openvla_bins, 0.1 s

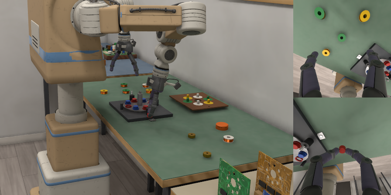R 14 57 1455, -24 93 28, 6 30 -95, 14, tips 0 -15 146, 0 15 146. L -110 -129 1850, -3 95 30, 85 18 -49, 126, tips 0 75 146, 0 -74 146. Base. Camera 543, 3 -96 -30

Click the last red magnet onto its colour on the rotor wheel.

120 121 143 127 137 131 1 128 128 128 128 128 128 128 128 128 128 128 128 255 128 128 128 128 128 128 128 128 128
